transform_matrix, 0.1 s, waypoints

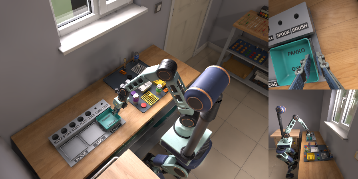R 487 186 54, 21 17 -96, -4 -98 -18, 18. Base. Camera -187 792 1364, 42 -50 -76, -74 -67 4
matrix: 0.976 -0.044 0.215 0.487 -0.081 -0.983 0.167 0.186 0.203 -0.180 -0.962 0.054; gripper: 0.018
base: 0.000 0.000 0.000

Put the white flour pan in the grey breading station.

matrix: 0.975 -0.041 0.220 0.481 -0.080 -0.982 0.172 0.176 0.208 -0.185 -0.960 0.097
